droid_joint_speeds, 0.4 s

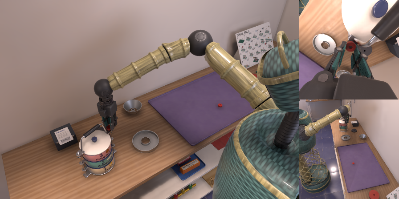R joints 114 3 63 84 -62 -70 -47, 743 197 210, -1 0 -100, 89 45 0, 25. Torso joints 729. Base. Camera -46 583 1087, 59 -49 -65, -65 -76 -3

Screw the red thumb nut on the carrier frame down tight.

[0.22, -0.10, -0.27, 0.09, 0.31, 0.23, 1.90, 1.00, -0.002, 0.000, 0.000, 0.000]
